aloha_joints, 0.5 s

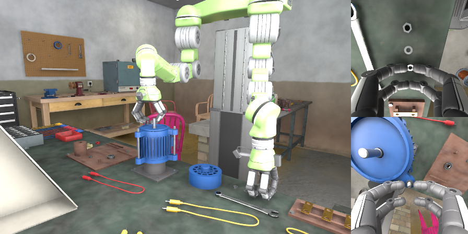R joints -17 -15 86 35 122 144 -156, 474 -77 166, -7 -4 -100, 43 -90 0, 15, tips 19 -16 130, 18 16 130, -18 15 131, -18 -16 131. L joints 23 -21 61 51 30 -108 12, 432 368 1, 0 9 -100, -100 0 0, 8, tips 18 13 131, 18 -11 131, -18 -6 129, -18 6 130. Torso joints 801. Base. Camera 1076 573 356, -75 -64 -18, -65 76 1
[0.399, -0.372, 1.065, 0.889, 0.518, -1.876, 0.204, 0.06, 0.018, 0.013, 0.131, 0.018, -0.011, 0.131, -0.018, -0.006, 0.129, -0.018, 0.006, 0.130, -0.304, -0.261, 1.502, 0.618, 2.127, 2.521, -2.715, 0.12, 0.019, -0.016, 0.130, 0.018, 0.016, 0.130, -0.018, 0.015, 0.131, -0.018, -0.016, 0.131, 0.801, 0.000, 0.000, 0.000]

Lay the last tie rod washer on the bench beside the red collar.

[0.398, -0.374, 1.066, 0.892, 0.517, -1.876, 0.203, 0.06, 0.018, 0.014, 0.130, 0.018, -0.011, 0.131, -0.018, -0.006, 0.129, -0.018, 0.006, 0.130, -0.304, -0.259, 1.500, 0.616, 2.127, 2.521, -2.715, 0.04, 0.018, -0.011, 0.130, 0.018, 0.010, 0.130, -0.018, 0.010, 0.131, -0.018, -0.011, 0.131, 0.801, 0.000, 0.000, 0.000]
